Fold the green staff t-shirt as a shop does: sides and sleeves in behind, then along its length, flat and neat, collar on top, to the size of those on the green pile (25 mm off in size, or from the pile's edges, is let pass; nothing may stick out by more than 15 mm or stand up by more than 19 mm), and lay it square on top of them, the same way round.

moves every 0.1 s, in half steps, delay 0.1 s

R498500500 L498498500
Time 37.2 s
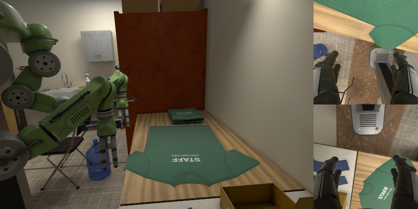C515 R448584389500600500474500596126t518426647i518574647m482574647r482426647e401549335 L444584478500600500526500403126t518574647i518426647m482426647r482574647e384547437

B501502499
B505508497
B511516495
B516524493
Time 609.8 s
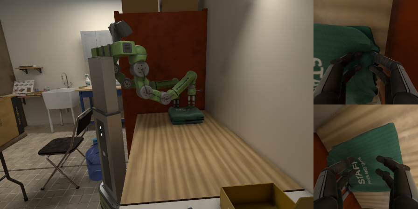C515 R574592605507597522470523408050t518467647i518533647m482533647r482467646e508569563 L543614657500600505496495600017t518517647i518484647m482484647r482516647e468547635

L498484500t500502500i500496500m500497500r500502500
L496474499t500503500i500495500m500497500r500503500
L496470499t500502500i500498500m500498500r500502500
L496468499t500504500i500497500m500496500r500504500
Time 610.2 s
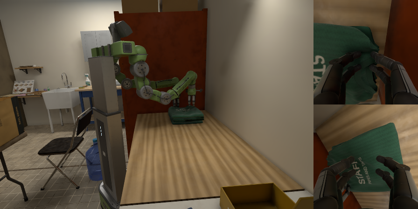C515 R574592605507597522470523408050t518467647i518533647m482533647r482467646e508569563 L543610657500600505496495600023t518519647i518480647m482481647r482519647e467545635

L496466499t500502500i500499500m500498500r500502500
L497468497t500507500i500494500m500493500r500507500
L499468496498500500500t500501500i500499500m500498500r500502500
L499468494t500506500i500494500m500494500r500507500
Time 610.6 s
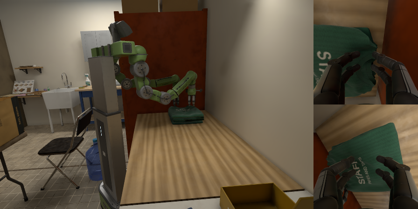C515 R574592605507597522470523408050t518467647i518533647m482533647r482467646e508569563 L543603656500600505496495600032t518524647i518476647m482476647r482524647e467542635

L498470491498500502500t500501500i500498500m500499500r500502500
L498470489498500502500t500507500i500493500m500493500r500507500
L501470488496500499500t500501500i500498500m500499500r500501500
L501470486t500506499i500494499m500494499r500506499
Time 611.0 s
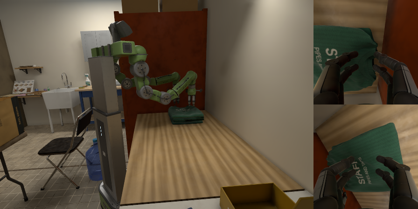C515 R574592605507597522470523408050t518467647i518533647m482533647r482467646e508569563 L543598654500600504496496600040t518528647i518472647m482472647r482528647e468539634

L499472484498500500500t500501499i500499499m500499499r500501499e507488497
L500472482t500507500i500493500m500493500r500507500e509490496
L502474480498500500500t500502500i500497500m500497500r500503500e509488496
L502474480t500507500i500492500m500492500r500508500e509488496
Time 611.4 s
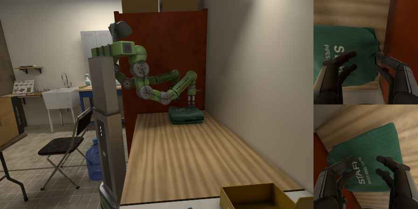C515 R574592605507597522470523407050t518467647i518533647m482533647r482467646e508569563 L544592651500600502496498600049t518533646i518468647m482468647r482532646e469536633

L500478482498500502500t500502500i500498500m500497500r500502500e509490496
L499482484t500507500i500493500m500493500r500507500
L501486486498500500500t500502500i500498500m500497500r500502500
L498492491t500507500i500492500m500492500r500508500
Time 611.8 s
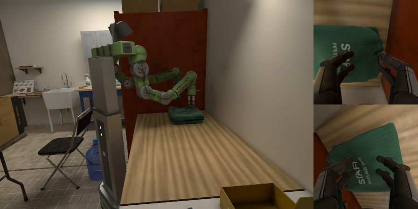C515 R574592605507597522470523408050t518467647i518533647m482533647r482467646e508569563 L545588647500600501497499600060t518538647i518463647m482462647r482537646e469535632

L497494495t500511500i500489500m500489500r500511500
L497496497t500516500i500484500m500484500r500516500
Lt500517500i500482500m500482500r500518500
Lt500514500i500484500m500485500r500516500
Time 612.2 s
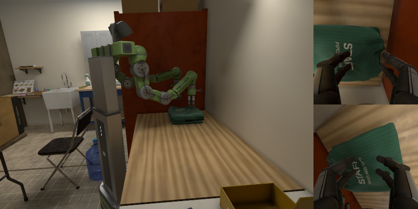C515 R574592605507597522470523408050t518467647i518533647m482533647r482467646e508569563 L545587646500600501497499600085t518551647i518450647m482450647r482550647e469534631

Lt500510500r500510500
hold
hold
Lt500499500
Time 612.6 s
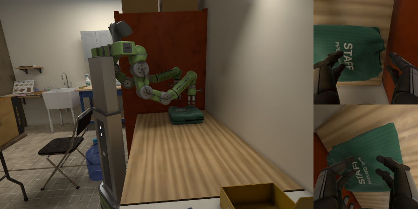C515 R574592605507597522470523408050t518467647i518533647m482533647r482467646e508569563 L545587646500600501497499600111t518564647i518437647m482438647r482563647e470534631

Lt500500499m500499500r500501500
L492498498t500500499
L486498497t500502500i500498500m500497500r500503500
L478500497
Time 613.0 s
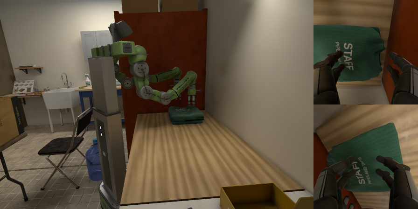C515 R574592605507597522470523408050t518467647i518533647m482533647r482467646e508569563 L545587646500600501497499600110t518563646i518437647m482437647r482563647e469535631

L472498496t500504501i500496500m500496500r500504500
L468498495
L469498493t500504500i500496500m500496500r500504500
L468500495r500502500
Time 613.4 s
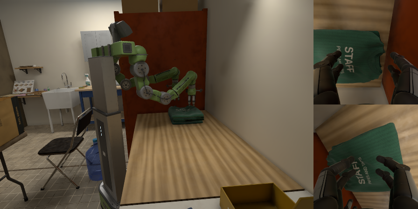C515 R574592605507597522470523408050t518467647i518533647m482533647r482467646e508569563 L540587645500600501497499600119t518568647i518433647m482433647r482568647e463537630

L468500495t500504500i500496500m500496500r500503500
L468500495r500502500
L470498496t500503500i500496500m500497500r500504500
L472498496t500502500i500498500
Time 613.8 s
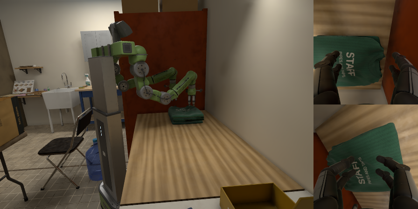C515 R574592605507597522470523408050t518467647i518533647m482533647r482467646e508569563 L534588644500600501497499600126t519572647i518428647m482428647r482571647e458540629

L476498497t500502500i500498500m500498500
L482500496
L488498497
hold
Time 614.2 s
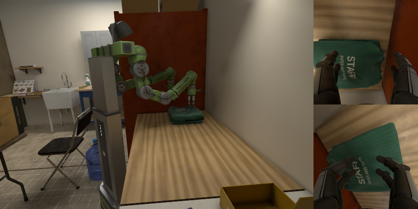C515 R574592605507597522470523408050t518467647i518533647m482533647r482467646e508569563 L530588643500600501497499600126t519574647i518426647m482426647r482574647e455540629

hold
hold
L498500502t500499500i500501500m500501500
R496498501 Lt500498500i500502500m500502500r500498500
R495498503 L496500501t500496501i500506502m500506502r500494502
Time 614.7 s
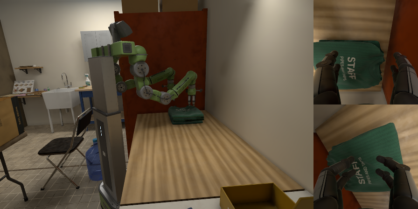C515 R574592605507597522470523408050t518467647i518533647m482533647r482467646e508569563 L530588643500600501497499600126t519574647i518426647m482426647r482574647e455540629

R493498505t500501500i500499500e498492502 L496502499t500498500i500501500m500501500r500498500e502502500
R492498507 L498504500t500498501i500503501m500504501r500496501e503506503
R490498508500498500500m500499500 L498506502t500491502i500513503m500514503r500486503
R490500510t500504499i500493499m500493499r500506499 L496508501t500497499i500502499m500502499r500498499
